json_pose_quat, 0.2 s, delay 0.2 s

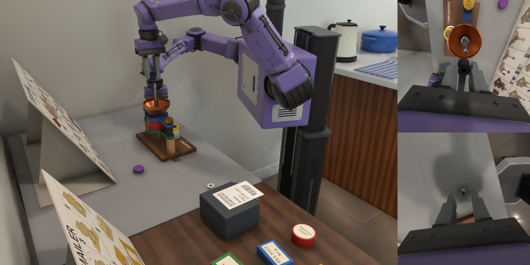R 469 -220 48, 0 0 -100, -99 -14 0, 33. L 480 -29 281, 1 0 -100, 95 32 1, 25. Base. Camera 489 1142 613, -13 -89 -44, -99 16 -2
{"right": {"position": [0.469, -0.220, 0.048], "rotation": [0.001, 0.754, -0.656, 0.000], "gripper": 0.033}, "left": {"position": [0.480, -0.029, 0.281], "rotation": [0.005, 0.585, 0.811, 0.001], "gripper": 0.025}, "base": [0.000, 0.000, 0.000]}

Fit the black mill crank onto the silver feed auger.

{"right": {"rotation": [0.001, 0.754, -0.657, 0.000]}, "left": {"position": [0.472, -0.009, 0.277], "rotation": [0.001, 0.595, 0.803, 0.001], "gripper": 0.001}}
